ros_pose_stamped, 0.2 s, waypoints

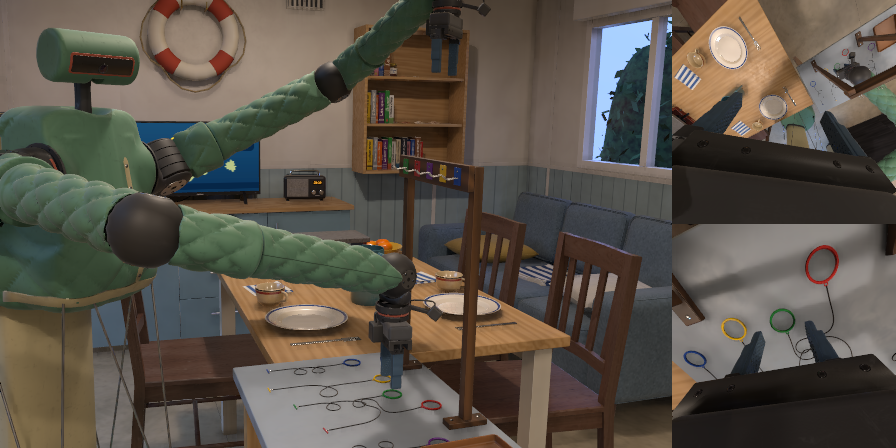R 845 46 802, 0 0 -100, 64 -77 0, 57. L 816 402 1427, 0 0 -100, 0 -100 0, 110. Camera 1319 -1123 1322, -45 88 -17, 89 46 1
right_pose: {position: {x: 0.8453, y: 0.0460, z: 0.8020}, orientation: {x: 0.940, y: 0.342, z: -0.002, w: 0.001}}
right_gripper: {position: 0.0570}
left_pose: {position: {x: 0.8155, y: 0.4020, z: 1.4267}, orientation: {x: 1.000, y: 0.001, z: -0.001, w: 0.000}}
left_gripper: {position: 0.1100}

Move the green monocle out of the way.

right_pose: {position: {x: 0.8457, y: 0.0500, z: 0.7965}, orientation: {x: 0.940, y: 0.342, z: 0.000, w: 0.000}}
left_pose: {position: {x: 0.8150, y: 0.4017, z: 1.4271}, orientation: {x: 1.000, y: 0.001, z: 0.000, w: 0.000}}
